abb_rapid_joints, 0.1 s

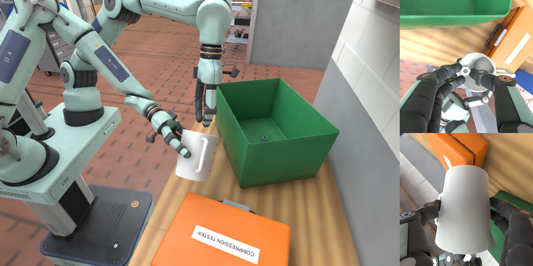R joints -74 60 -49 120 -103 49 8, 637 -101 171, 79 -52 -31, 21 72 -66, 98, tips 0 -63 177, 15 57 178, -15 59 178. L joints -23 47 2 58 -35 96 107, 664 -29 254, -4 -25 -97, 35 -91 22, 10, tips 0 17 176, 15 -18 178, -15 -13 176. Torso joints 519. Camera 739 -551 627, -14 76 -63, 99 17 -1
T_ROB_R: MoveAbsJ [-74.2,60.2,-48.6,120.0,-103.1,49.1,8.1], vmax, fine, tool0;
T_ROB_R: g_MoveTo 98.5;
T_ROB_R: Set_thumb [0.0,-63.3,176.6];
T_ROB_R: Set_index [15.2,56.7,178.3];
T_ROB_R: Set_middle [-15.2,58.7,177.9];
T_ROB_L: MoveAbsJ [-22.7,46.8,2.1,57.6,-35.0,96.0,106.7], vmax, fine, tool0;
T_ROB_L: g_MoveTo 10.5;
T_ROB_L: Set_thumb [0.0,17.2,176.3];
T_ROB_L: Set_index [15.2,-18.3,178.2];
T_ROB_L: Set_middle [-15.2,-13.2,176.2];
Set_torso [519.2];

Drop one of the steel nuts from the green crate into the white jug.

T_ROB_R: g_MoveTo 83.6;
T_ROB_R: Set_thumb [0.0,-48.2,176.6];
T_ROB_R: Set_index [15.2,45.5,178.1];
T_ROB_R: Set_middle [-15.2,46.5,177.7];
T_ROB_L: MoveAbsJ [-22.8,47.4,2.5,59.9,-33.4,92.6,108.7], vmax, fine, tool0;
T_ROB_L: g_MoveTo 0.0;
T_ROB_L: Set_thumb [0.0,14.2,175.3];
T_ROB_L: Set_index [15.2,-12.3,176.2];
T_ROB_L: Set_middle [-15.2,-12.9,176.1];
